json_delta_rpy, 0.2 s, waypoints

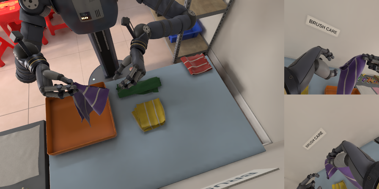R 590 -101 402, 42 89 -18, 91 -42 1, 0, tips 15 39 126, 25 49 125, 7 51 127, -10 43 56, -22 42 51. L 572 44 340, 39 -84 -38, -91 -29 -29, 40, tips 15 -19 124, 24 -74 125, 7 -75 125, -10 -40 66, -21 -39 59. Base. Camera 900 44 847, -44 11 -89, 30 95 -3

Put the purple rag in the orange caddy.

{"right": {"position": {"x": 4.4, "y": 0.7, "z": 0.0}, "rotation": {"roll": 0.0, "pitch": 0.0, "yaw": -4.0}, "thumb": {"thumb_x": 1.8, "thumb_y": 19.9, "thumb_z": -7.3}, "index": {"index_x": -3.6, "index_y": -9.2, "index_z": -3.8}, "middle": {"middle_x": -1.3, "middle_y": -9.3, "middle_z": -5.8}, "ring": {"ring_x": -0.2, "ring_y": -1.4, "ring_z": 0.7}, "little": {"little_x": 0.7, "little_y": -0.9, "little_z": 0.5}}, "left": {"position": {"x": 3.9, "y": -7.5, "z": 2.0}, "rotation": {"roll": 2.7, "pitch": -3.3, "yaw": 1.9}, "thumb": {"thumb_x": 0.1, "thumb_y": 0.2, "thumb_z": 0.0}, "index": {"index_x": 0.0, "index_y": -0.5, "index_z": 0.0}, "middle": {"middle_x": 0.0, "middle_y": -0.1, "middle_z": 0.0}, "ring": {"ring_x": 0.0, "ring_y": -0.1, "ring_z": 0.2}, "little": {"little_x": 0.4, "little_y": -0.2, "little_z": -0.9}}, "base": {"forward": 0.0, "left": 0.0, "turn_left": 0.1}}
